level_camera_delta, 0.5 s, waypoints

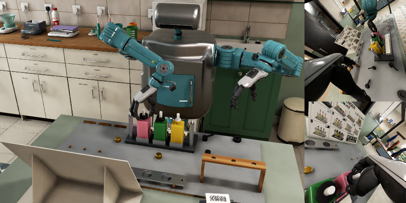R -39 685 1181, 2 100 1, -95 2 -32, 42, tips 15 18 124, 24 75 125, 6 75 126. L 359 580 1103, 0 100 0, 86 0 52, 96, tips 15 11 123, 23 -106 124, 6 -99 126. Base. Camera 834, 0 46 89, 100 0 0

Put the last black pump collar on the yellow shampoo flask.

R500491500500500500499t500500500i500500500m500500500 L502517507500514500490t500492501i501509501m500504500
